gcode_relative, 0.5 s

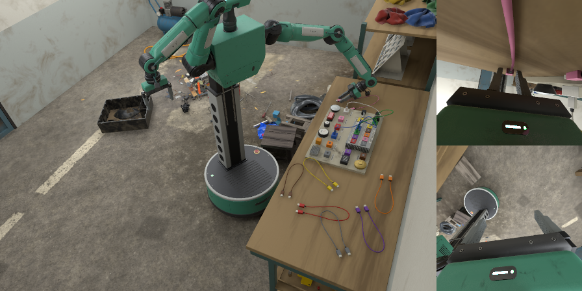R 261 -538 510, 0 0 -100, 0 -100 0, 110. L 335 608 15, -44 -65 -62, 83 -56 0, 30. Base. Camera 1621 -906 1471, -66 31 -68, 52 85 -12

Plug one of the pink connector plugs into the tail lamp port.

T2 G91 G1 X0.7 Y-0.4 Z5.5 A0.2 B-0.2 C-0.2 S0.0
